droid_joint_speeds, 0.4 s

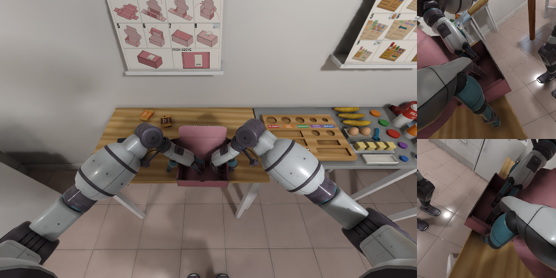R joints 35 34 -42 113 57 -84 -38, 488 -77 32, 0 -20 -98, 2 98 -20, 12, tips 22 42 151, 30 74 151, 6 75 152. L joints 30 37 -35 111 67 -78 -50, 491 109 26, 0 4 -100, 1 100 4, 119, tips 21 14 152, 30 -129 154, 6 -130 154. Torso joints 547. Base. Head 0 52. Camera 130 0 719, 62 0 -79, 0 -100 0

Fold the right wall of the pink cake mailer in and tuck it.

[0.00, 0.00, 0.00, 0.00, 0.00, 0.00, 0.00, 1.00, 0.000, 0.004, -0.001, 0.000, -0.006, -0.001, 0.002, -0.003, 0.000, 0.00, 0.00, 0.00, 0.00, 0.00, 0.00, 0.00, 0.00, 0.000, 0.000, 0.000, 0.000, 0.000, 0.000, 0.000, 0.000, 0.000, 0.000, 0.000, 0.000, 0.000, 0.00, 0.00]
